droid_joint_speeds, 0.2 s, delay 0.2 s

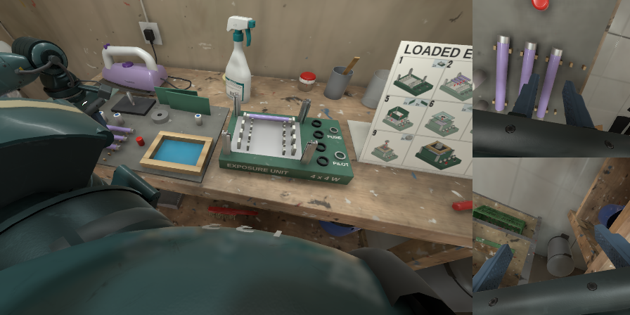R joints 100 92 -78 131 -77 106 -110, 290 -366 162, 1 -1 -100, 49 87 0, 110. L joints 94 124 -93 112 -92 91 -78, 181 580 61, 0 -1 -100, -91 -41 1, 32. Torso joints 382. Base. Head 36 50. Camera 92 45 425, 52 38 -77, 59 -81 0

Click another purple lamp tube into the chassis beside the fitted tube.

[0.00, 0.00, 0.00, 0.00, 0.00, 0.00, 0.01, 0.00, -0.05, 0.00, -0.16, -0.09, -0.08, -0.18, -0.13, 0.77, 0.000, 0.000, 0.000, 0.00, 0.00, 0.00]
